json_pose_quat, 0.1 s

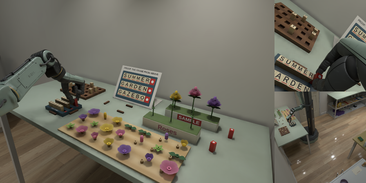R 246 340 56, 4 4 -100, 77 64 6, 2, tips 19 41 148, 21 70 150, 8 54 76, -13 51 67. Camera 351 -544 445, 22 90 -38, 97 -23 3
{"arm": {"position": [0.246, 0.340, 0.056], "rotation": [0.011, 0.425, 0.905, 0.028], "gripper": 0.002, "thumb": [0.019, 0.041, 0.148], "index": [0.021, 0.070, 0.150], "middle": [0.008, 0.054, 0.076], "ring": [-0.013, 0.051, 0.067]}}

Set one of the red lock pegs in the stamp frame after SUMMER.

{"arm": {"position": [0.246, 0.340, 0.050], "gripper": 0.000, "thumb": [0.021, 0.055, 0.144], "index": [0.024, 0.056, 0.145], "middle": [0.008, 0.053, 0.077], "ring": [-0.013, 0.050, 0.068]}}
